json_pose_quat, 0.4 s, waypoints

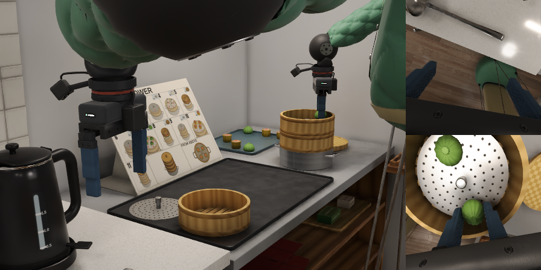R 440 -627 164, 0 0 -100, 35 -94 0, 32. L 481 406 265, 0 0 -100, 0 -100 0, 110. Base. Camera 2 1055 529, 44 -86 -25, -89 -45 -1
{"right": {"position": [0.440, -0.627, 0.164], "rotation": [0.002, -0.984, -0.180, -0.001], "gripper": 0.032}, "left": {"position": [0.481, 0.406, 0.265], "rotation": [0.000, -1.000, 0.000, 0.001], "gripper": 0.110}, "base": [0.000, 0.000, 0.000]}

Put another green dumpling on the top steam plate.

{"right": {"position": [0.441, -0.627, 0.137], "rotation": [0.001, -0.984, -0.180, -0.001], "gripper": 0.031}}
